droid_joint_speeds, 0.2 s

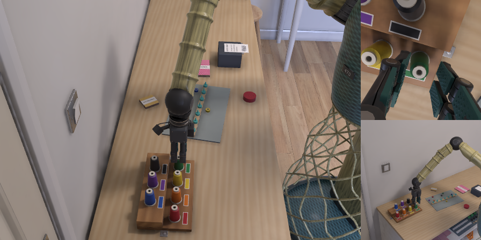R joints 118 9 32 93 -53 -43 73, 780 -35 88, 1 0 -100, -36 -93 0, 40. Torso joints 694. Base. Camera 1066 863 1080, -23 -71 -67, -95 31 0

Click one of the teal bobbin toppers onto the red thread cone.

[0.22, 0.28, -0.10, 0.41, -0.15, 0.11, 0.03, 0.73, -0.001, 0.000, 0.000, 0.00]
